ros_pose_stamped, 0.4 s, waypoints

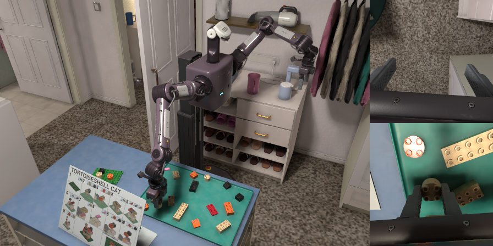R 191 -730 893, 1 0 -100, -14 99 0, 30. L 492 323 1138, 0 0 -100, 0 100 0, 110. Base. Camera 882 -1459 2036, -48 67 -57, 82 57 -3
right_pose: {position: {x: 0.1906, y: -0.7296, z: 0.8926}, orientation: {x: -0.072, y: 0.997, z: -0.001, w: 0.003}}
right_gripper: {position: 0.0296}
left_pose: {position: {x: 0.4920, y: 0.3227, z: 1.1377}, orientation: {x: 0.000, y: -1.000, z: 0.001, w: 0.000}}
left_gripper: {position: 0.1100}
base: {forward: 0.0000, left: 0.0000, turn_left: 0.000}

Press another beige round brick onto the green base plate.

right_pose: {position: {x: 0.0584, y: -0.7115, z: 0.9086}, orientation: {x: 0.173, y: 0.985, z: 0.001, w: 0.001}}
right_gripper: {position: 0.0003}
left_pose: {position: {x: 0.4914, y: 0.3223, z: 1.1382}, orientation: {x: 0.000, y: -1.000, z: 0.001, w: 0.000}}
base: {forward: -0.0001, left: 0.0000, turn_left: 0.000}
